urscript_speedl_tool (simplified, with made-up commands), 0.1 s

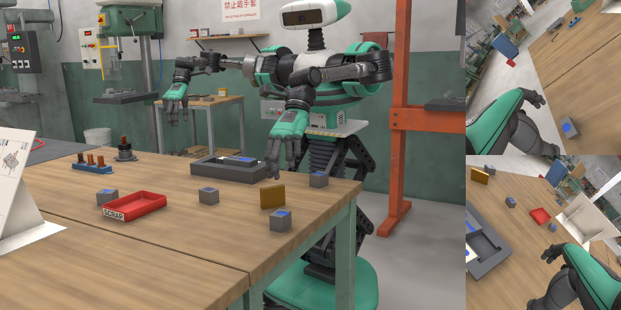R -207 267 1596, -1 100 1, -35 0 -94, 78, tips 15 0 124, 24 93 125, 6 93 125, -10 40 66, -21 40 59. L 102 292 1000, 1 100 0, 54 0 84, 79, tips 15 0 125, 24 -93 126, 7 -94 126, -10 -40 66, -22 -39 60. Base. Camera 444, -1 25 97, 100 5 0

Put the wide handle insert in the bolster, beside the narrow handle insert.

right: speedl(in_tool([0.153, 0.036, -0.053, -0.01, 0.16, 0.13]), a=5)
right: rq_move(48)
right: set_thumb([0.000, 0.000, 0.000])
right: set_index([0.000, 0.000, 0.000])
right: set_middle([0.000, 0.000, 0.000])
right: set_ring([0.000, 0.000, 0.000])
right: set_little([0.000, 0.000, 0.000])
left: speedl(in_tool([-0.012, 0.000, 0.133, 0.00, 0.00, 0.00]), a=5)
left: rq_move(46)
left: set_thumb([0.000, 0.000, 0.000])
left: set_index([0.000, 0.000, 0.000])
left: set_middle([0.000, 0.000, 0.000])
left: set_ring([0.000, 0.000, 0.000])
left: set_little([0.000, 0.000, 0.000])
set_base([0.000, 0.000, 0.00])
